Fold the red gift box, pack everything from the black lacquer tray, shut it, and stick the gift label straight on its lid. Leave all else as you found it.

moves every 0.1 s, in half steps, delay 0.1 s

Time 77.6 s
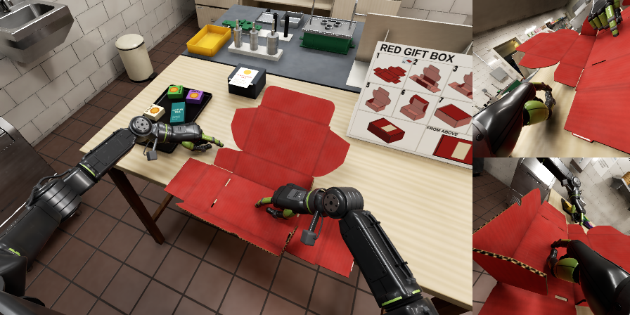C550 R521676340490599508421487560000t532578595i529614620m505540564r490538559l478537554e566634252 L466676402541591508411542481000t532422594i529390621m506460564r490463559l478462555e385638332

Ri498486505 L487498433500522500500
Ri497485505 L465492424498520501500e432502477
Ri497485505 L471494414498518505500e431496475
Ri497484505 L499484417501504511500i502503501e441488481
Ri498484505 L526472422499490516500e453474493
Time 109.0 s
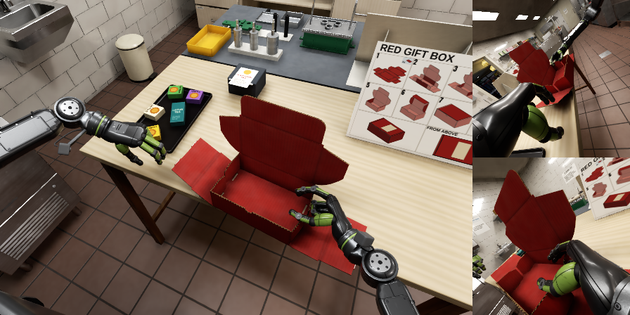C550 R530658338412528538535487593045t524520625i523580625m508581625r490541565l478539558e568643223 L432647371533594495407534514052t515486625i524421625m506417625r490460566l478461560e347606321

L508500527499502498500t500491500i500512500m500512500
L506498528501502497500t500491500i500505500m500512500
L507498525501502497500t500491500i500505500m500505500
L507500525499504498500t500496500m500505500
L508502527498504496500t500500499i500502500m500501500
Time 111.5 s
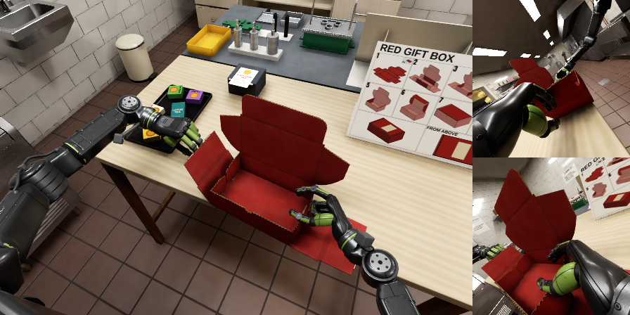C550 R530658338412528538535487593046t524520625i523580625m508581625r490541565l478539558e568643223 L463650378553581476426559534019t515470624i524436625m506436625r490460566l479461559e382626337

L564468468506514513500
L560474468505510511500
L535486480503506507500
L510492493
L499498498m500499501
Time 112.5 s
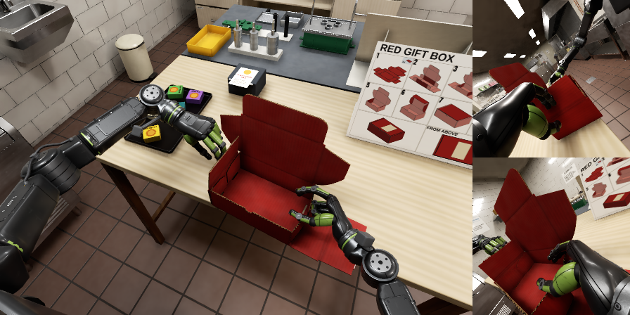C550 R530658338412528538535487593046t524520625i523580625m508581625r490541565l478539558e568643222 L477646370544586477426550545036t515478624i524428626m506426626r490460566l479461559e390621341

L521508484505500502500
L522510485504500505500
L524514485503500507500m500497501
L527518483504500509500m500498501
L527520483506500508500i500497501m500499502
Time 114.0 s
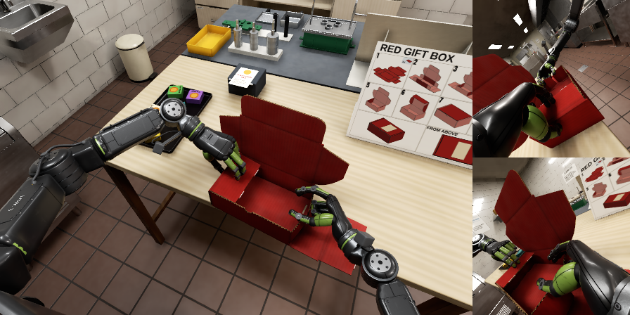C550 R530658338412528538535487593046t524520625i523580625m508581625r490541565l478539558e568643223 L487656363532594487420534550043t515482624i524424625m506424625r490460566l479461559e394621341

L505532497512500521500t500496500i500502500m500501500
L502530499514498525500t501492499i499503500m500503500r500500498l500499498
L498526501514498526500m500502500r500500497l501500497
L494522501514500526500t500496499i500501500m500501500
L490516502517500527500t499500500r500500497l500500498
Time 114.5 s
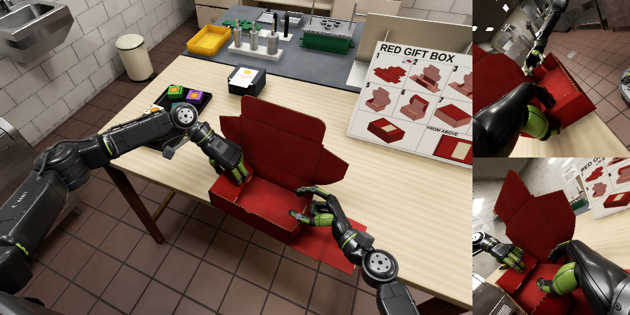C550 R530658338412528537535487593046t524519625i523580625m508581625r490541565l478539558e568643223 L487663364512599499415511552037t515479624i523426625m506426625r490460564l479461557e398618342

L489510505518498529500t499502500i500499500m500499500r500499498
L487508506514498526500t500503500i500499500e517468508
L491506504509498515500t500503500i500499500m500498500r500499504l500500502e509478505
Le503496501
Lr500499505
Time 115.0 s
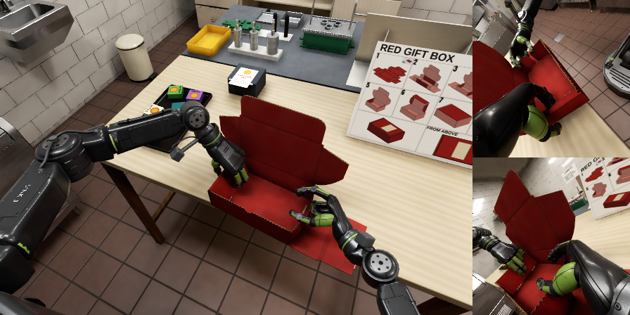C550 R530658338412528537535487593046t524519625i523580625m509581625r490541565l478539558e568643223 L485664365493599511415488551041t515481624i524424625m506425625r490459562l478461557e402612344

L495504503r500500505l500500502
Lm500500501
Lt500499500i501500500r500502505
L490512502499500503500t500495500i500499500m500505500r500501502l501500501
L484524499500498504500i500499500m500501500r500501501
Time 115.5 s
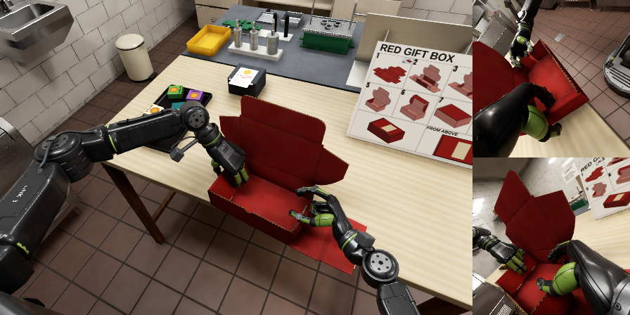C550 R530658338412528537535487593046t524519625i523580625m509581625r490541565l478539558e568643223 L485664365493599512415488551042t515481624i524423625m506424626r490459566l478461559e401612344

L483528497i499500500
L482526499t500497500m500499500
L483518506499498503500t500497500r500501502
hold
L482514508495498498500t500497500i501500500
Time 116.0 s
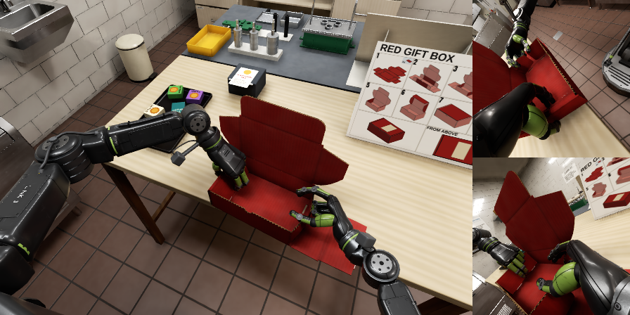C550 R530658338412528537535487593046t524519625i523580625m509581625r490541565l478539558e568643223 L485666364492599513415486551036t515475624i523423625m506424625r490459564l479461560e401612344

L480512509489498490500t500497500
L480508509486498484500
L480506509487498482500t501500500i500501500m500501500
L481506511487498482500t501487497i499507499m500508498r500502500l500500498
L483504510485498483500t503475492i498513498m500513496r500500498
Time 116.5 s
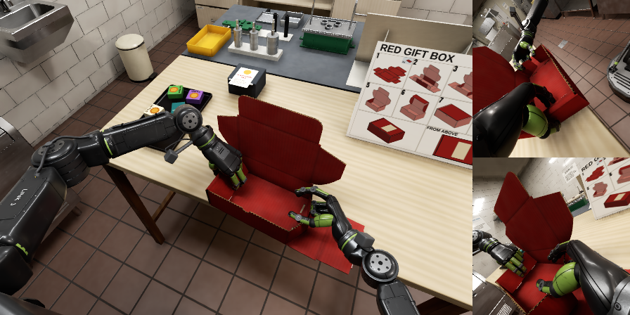C550 R529658338411528537535487593048t524517625i523580625m509581625r490541565l478539558e568643223 L484665364503600506415499553037t515476625i524423625m506424626r490458565l479461560e398615343

L483504510485496483500t503467487i498515497m500515495r500500498l501500497
L484502512484496481500t504467487i499510498m500510497r500500497
L485502511488496484500t504464486i500507499r500501496l501500497
Lt505465486r500502495
Lm499503500r500502494l500500498
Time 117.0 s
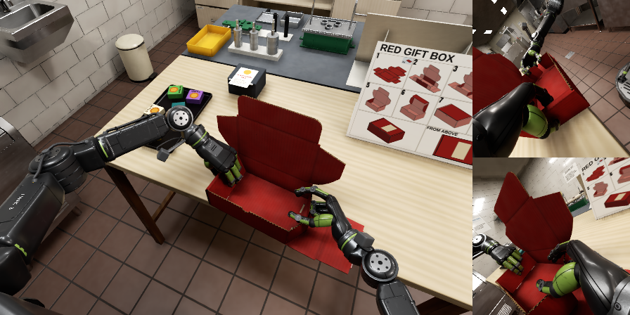C550 R529658338411528537535487593049t524517625i523580625m509581625r490541565l478539558e568643223 L484664364516599498417514554022t514472624i523435624m506436622r489452567l480461556e394620342

L491502509t505467487l500500498
Lt505468488l500500498
Lt505468487l500500498
Ll500499498
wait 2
L493502508496494495500l500499499
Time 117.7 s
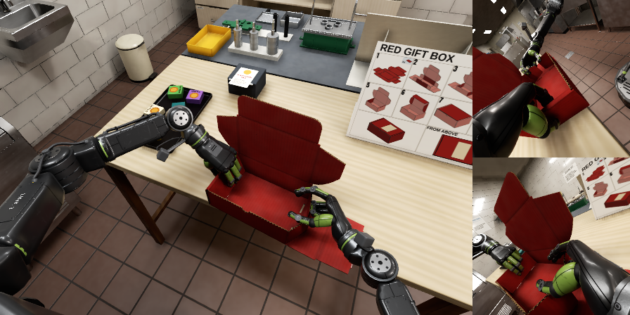C550 R529658338411528537535487593049t524517625i523580625m509581625r490541565l478539558e568643223 L484665364515599498417514554020t514471624i523436624m505437623r488450566l479460552e394620342

L494504505497494499500
L495506504498494501500
L496508502499494503500t505468486l499499499
L496508502498494501500
hold
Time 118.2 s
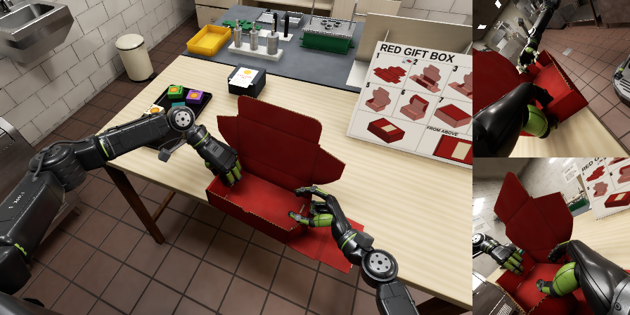C550 R529658338411528537535487593049t524517625i523580625m509581625r490541565l478539558e568643223 L483665364510599501416508553017t514470623i523437624m505438623r488450565l478459551e395619342

Lt504470488
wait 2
L496506502496496491500t505470487
L496504502496496486500m501500500
L494504501497496484500
L494502501496496482500e472512493
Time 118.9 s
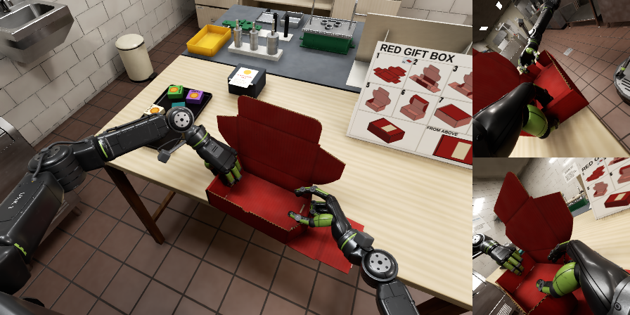C550 R529658338411528537535487593049t524517625i523580625m509581625r490541565l478539558e568643223 L484665364513599501416510554018t514470623i523437623m506437623r488450566l478458551e394619342

L494502501496498482500t503469487
L494502501498498481500i500502499m499501500
L494502501498496481500
L494502501496496482500
L496504500496496486500m500501500
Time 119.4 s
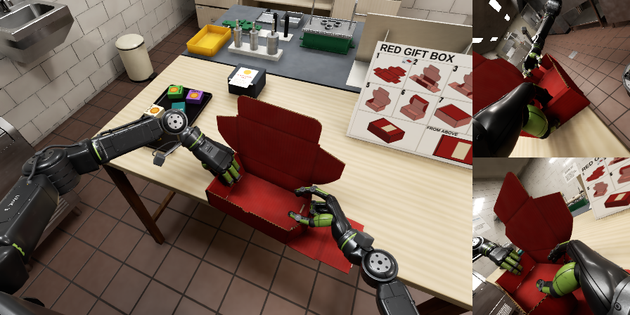C550 R529658338411528537535487593049t524517625i523580625m509581625r490541565l478539558e568643223 L484664364524597502419518555020t516471624i523436624m506437623r488449565l478458551e391621341

hold
hold
L497506497t500483495i500501500m500501500r500502498
L498508496495496494500t499500500i499500500m499500500r500500501
Lt500501500i500498500m500498500r500500501
L497508497496496495500r500500501
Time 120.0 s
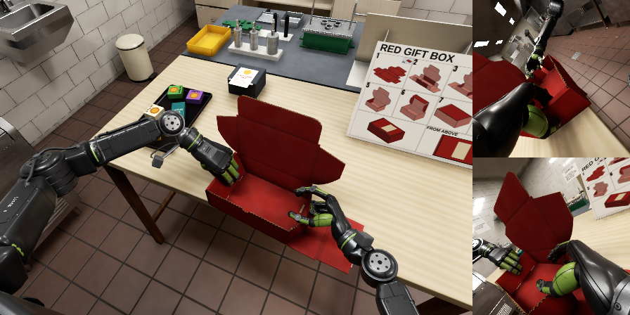C550 R529658338411528537535487593048t524517625i523580625m509581625r490541565l478539558e568643223 L484664364527596502419522554023t515474624i523435624m505436624r488450565l478458551e389622340

Lr500501500
Lr500501500
Lt500497500i500496502m501498502r502510501l501503509
Lt500492499i500498501m501500501l501503508
Lt501485497i500502500m500503499r501507499l501501505
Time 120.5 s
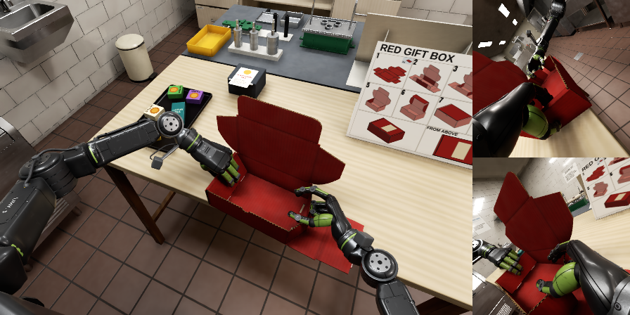C550 R529658338411528537535487593049t524517625i523580625m509581625r490541565l478539558e568643223 L484664363529596502419524553030t515477625i523431625m506433625r489453566l479460555e388623340

Lt502472492i499510497m499510496r500502497l500499499
L492514502t503463486i499514496m499513494l501500497
L490514502m500511496r500501496l501500498
Lt504463486i499508498r500501496l501499498
L492514502i499504499m500504499r501501496l500500498
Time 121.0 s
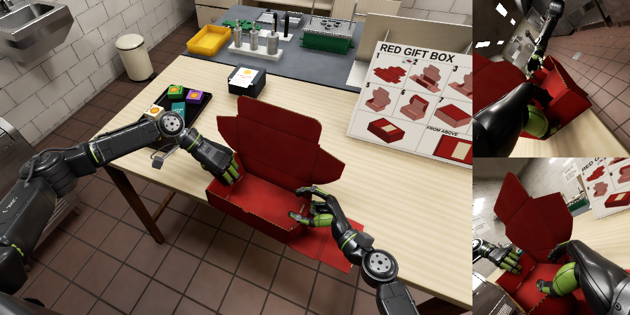C550 R529658338411528537534487593049t524517625i523580625m509581625r490541565l478539558e568643223 L484664363528596503419522554019t515474624i523440623m506441622r489452565l479461555e388622340

L492514502t503466487l500500498
Ll500500498
Ll500499498
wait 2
L496512500498496505500t502478493i500502499m500503499r500502498
L499510498504494514500t500495499i500501500m500501500r500501500
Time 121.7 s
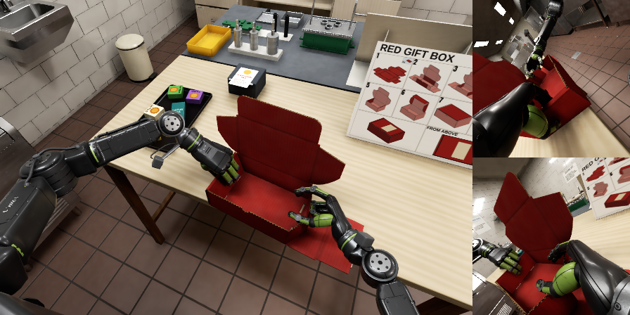C550 R529658338411528537534487593049t524517625i523580625m509581625r490541565l478539558e568643223 L484664364527596503419521554017t515473624i522440623m506441622r489450564l479459552e389622340

L501506497505492515500t500502500i500498500m500498500r500500501
L503504497505494515500t500505500i500496500m500496500
L505500496508494518500t501506500i500494500m500494500
L506498495509496520500
L507500497508498518500
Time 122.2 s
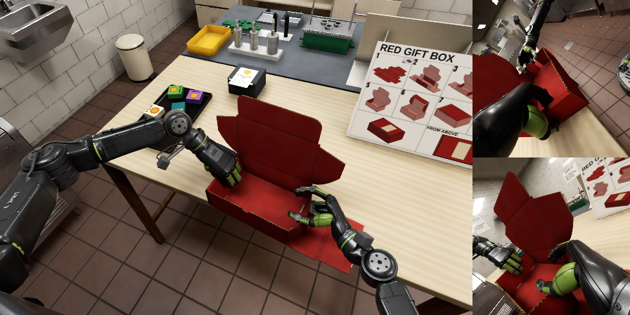C550 R529658338412528537535487593049t524517625i523580625m509581625r490541565l478539558e568643223 L484665363510599511414503552024t515476624i522437623m506438622r489450565l479459552e392617342

L504504498508498516500t500501500i500499501
L502508499504496514500
L503512501503498512500m500500501e518486505
L503518501503498512500e520490504
L502516499503498512500i500501500
